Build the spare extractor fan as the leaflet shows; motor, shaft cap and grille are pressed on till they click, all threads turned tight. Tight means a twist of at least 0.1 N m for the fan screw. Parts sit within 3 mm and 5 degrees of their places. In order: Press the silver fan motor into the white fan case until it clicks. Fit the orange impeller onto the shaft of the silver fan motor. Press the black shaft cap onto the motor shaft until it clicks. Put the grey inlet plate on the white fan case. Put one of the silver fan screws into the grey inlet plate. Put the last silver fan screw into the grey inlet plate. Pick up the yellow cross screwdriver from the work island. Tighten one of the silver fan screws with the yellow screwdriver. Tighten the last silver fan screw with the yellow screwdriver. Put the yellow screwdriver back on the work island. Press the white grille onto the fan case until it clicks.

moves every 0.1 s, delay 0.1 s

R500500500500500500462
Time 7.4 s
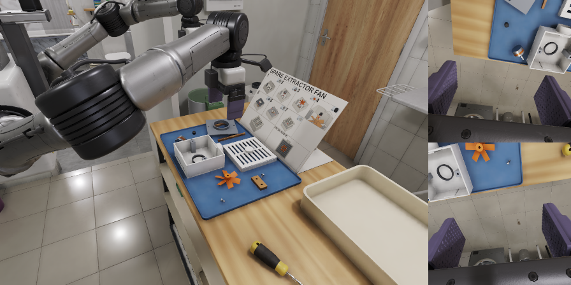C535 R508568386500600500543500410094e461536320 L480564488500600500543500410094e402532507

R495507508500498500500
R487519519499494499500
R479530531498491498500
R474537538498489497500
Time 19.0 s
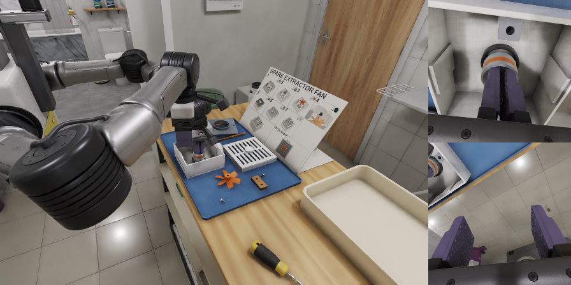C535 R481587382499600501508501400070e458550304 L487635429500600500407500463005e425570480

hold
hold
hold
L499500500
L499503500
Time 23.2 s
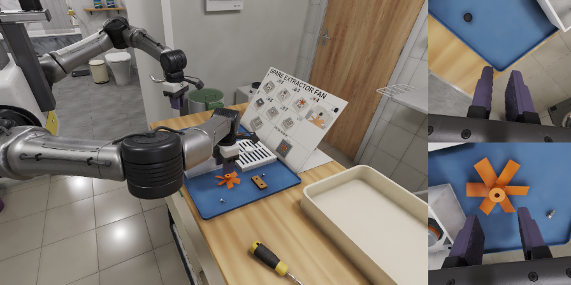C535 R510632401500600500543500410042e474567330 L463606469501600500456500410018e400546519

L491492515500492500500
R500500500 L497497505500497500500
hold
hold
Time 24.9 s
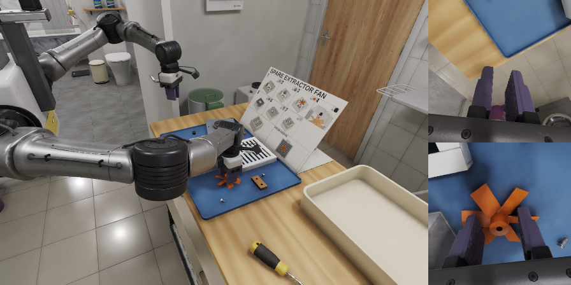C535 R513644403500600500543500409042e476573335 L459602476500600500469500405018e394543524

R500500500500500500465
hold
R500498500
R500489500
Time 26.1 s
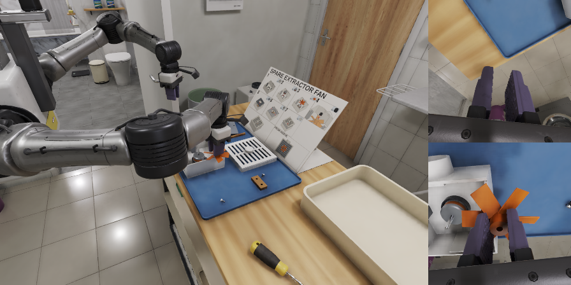C535 R501623415500600500554500416020e476561339 L459602476500600500469500405018e394543524

R465504534500494500500
R479509520
R492512507
R500509499
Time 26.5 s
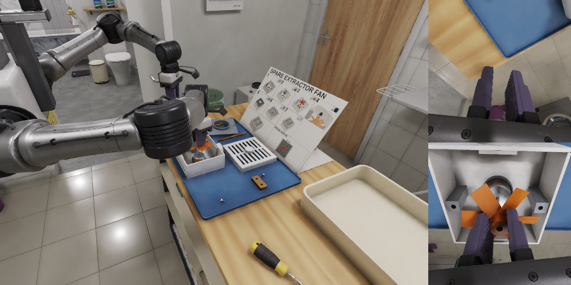C535 R487625429500600500561499421020e477561350 L459602476500600500469500405018e394543524

hold
hold
hold
R500501501
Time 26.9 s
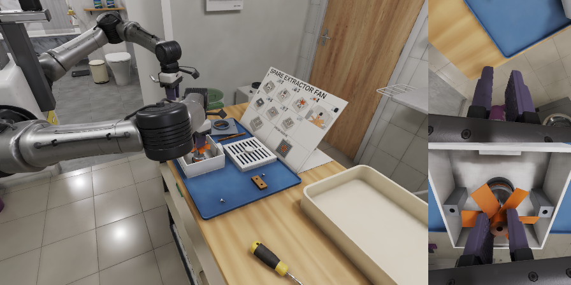C535 R486627429500600500561500420020e477562350 L459602476500600500469500405018e394543524

R500502501
R500504501500499500500
R500505500
R500506500
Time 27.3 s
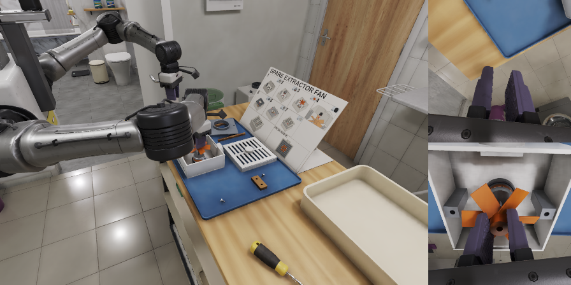C535 R487628429500600500561500421020e477563350 L459602476500600500469500405018e394543524

R500506500
R500506500
R500509499
R500510499
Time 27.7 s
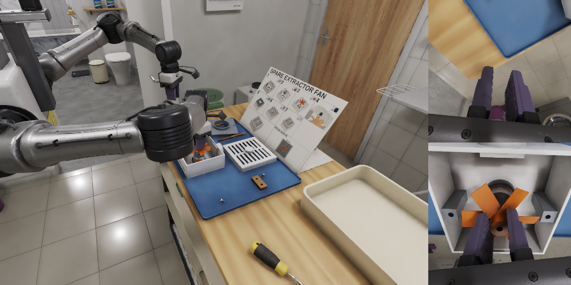C535 R487629429500600500561500421020e477563351 L459602476500600500469500405018e394543524

R500511500
R500512500
R499514499
R499515499
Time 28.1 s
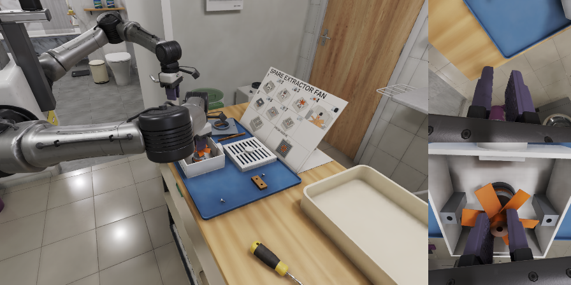C535 R487631429500600500561500421020e477564351 L459602476500600500469500405018e394543524

R499515499
R499515499
R499517499
R499519499
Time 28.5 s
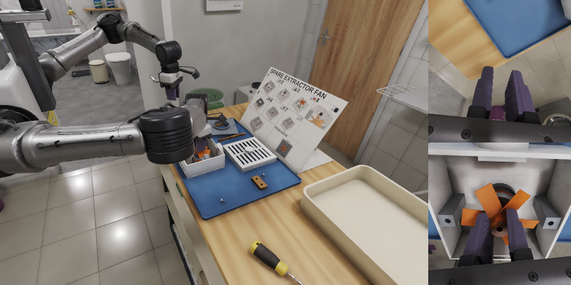C535 R487632429500600500561500421020e477565351 L459602476500600500469500405018e394543524

R499521499
R499521499
R500520499
R500517499
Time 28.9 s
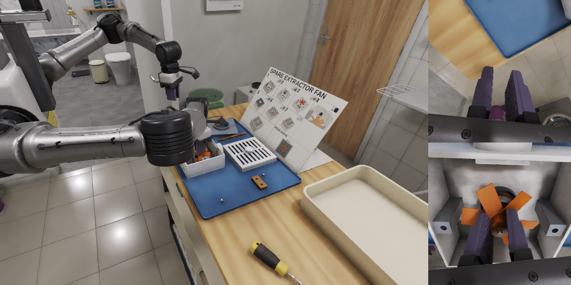C535 R487636429500600500561500421019e477567351 L459602476500600500469500405018e394543524

R499515499
hold
hold
hold
R500507499499493500500
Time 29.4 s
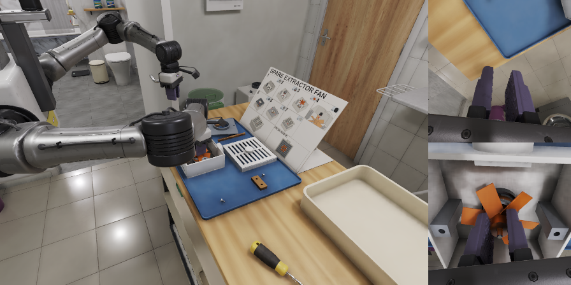C535 R487636429500600500562500421019e478568351 L459602476500600500469500405018e394543524

R500501499499486500500
R499500499499489500500
R500500499500495500500
hold
